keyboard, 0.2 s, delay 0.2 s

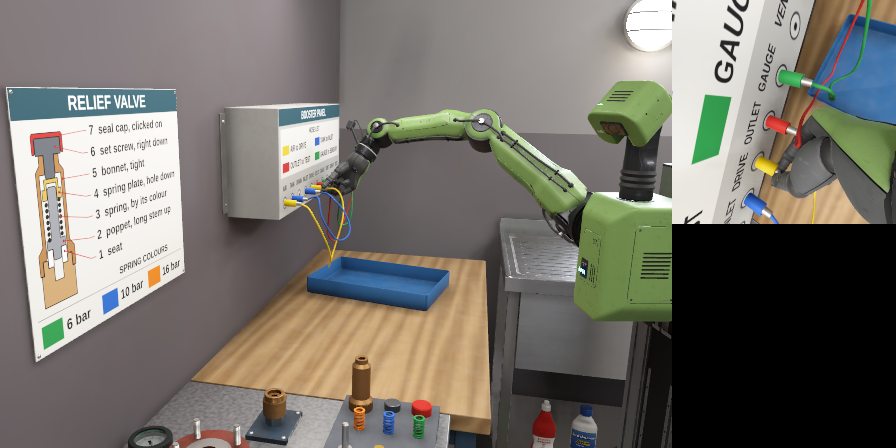R -27 257 1594, -67 32 -67, -12 84 52, 0, tips 16 37 124, 16 56 124, 7 45 63, -10 43 56. Base. Camera 599, 0 22 98, 100 -1 0

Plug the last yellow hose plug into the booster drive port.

> d3 f2 s2 k1 l1 B 0 0 -0.1
